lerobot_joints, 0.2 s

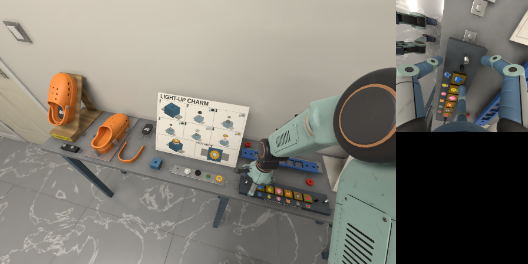R joints -11 30 120 -4 23 28, 397 78 49, 0 0 -100, 97 -24 0, 82, tips 0 -49 146, 42 24 146, -43 25 146. Torso joints 282. Base. Camera 47 230 730, 63 17 -76, 26 -97 0
{"j1.pos": -10.7, "j2.pos": 30.0, "j3.pos": 119.7, "j4.pos": -4.1, "j5.pos": 23.0, "j6.pos": 28.5, "grip.pos": 58, "thumb_x.pos": 0.0, "thumb_y.pos": -48.8, "thumb_z.pos": 146.4, "index_x.pos": 42.1, "index_y.pos": 24.2, "index_z.pos": 146.2, "middle_x.pos": -43.2, "middle_y.pos": 24.7, "middle_z.pos": 146.5, "t1.pos": 282.5, "forward.pos": 0.0, "left.pos": 0.0, "turn_left.pos": 0.0}

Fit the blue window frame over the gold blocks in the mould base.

{"j1.pos": -10.2, "j2.pos": 27.1, "j3.pos": 119.2, "j4.pos": -3.5, "j5.pos": 26.3, "j6.pos": 26.9, "grip.pos": 58, "thumb_x.pos": 0.0, "thumb_y.pos": -49.0, "thumb_z.pos": 146.4, "index_x.pos": 42.5, "index_y.pos": 24.3, "index_z.pos": 146.3, "middle_x.pos": -42.4, "middle_y.pos": 24.3, "middle_z.pos": 146.7, "t1.pos": 282.5, "forward.pos": 0.0, "left.pos": -0.2, "turn_left.pos": 0.0}
